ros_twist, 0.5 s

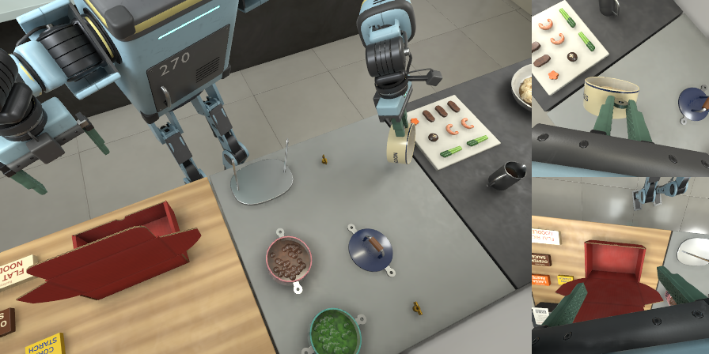R 310 -379 339, 0 0 -100, 0 100 0, 110. L 617 270 176, 46 17 -87, 35 -94 0, 20. Base. Camera 753 -312 817, -36 32 -88, 67 74 -1

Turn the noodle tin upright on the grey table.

right_twist: {linear: {x: 0.000, y: 0.000, z: 0.000}, angular: {x: 0.00, y: 0.00, z: 0.00}}
right_gripper: {position: 0.110}
left_twist: {linear: {x: -0.006, y: -0.002, z: -0.055}, angular: {x: 0.00, y: 0.00, z: 0.00}}
left_gripper: {position: 0.000}
cmd_vel: {linear: {x: 0.000, y: 0.000}, angular: {z: 0.000}}
